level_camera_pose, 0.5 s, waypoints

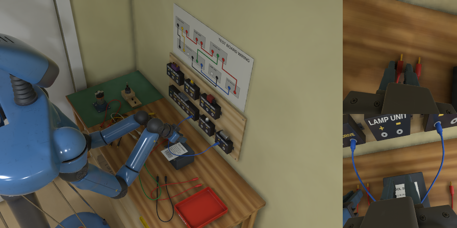R 57 1294 1222, 56 74 37, 55 0 -83, 22. L -38 1417 1378, 47 82 32, 56 0 -83, 22. Base. Camera 1437, 0 68 73, 100 0 0
R514824556556574537555500417022 L490854594547582532556500417022 B500500500

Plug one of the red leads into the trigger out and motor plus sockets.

L490855595548582532556500417000
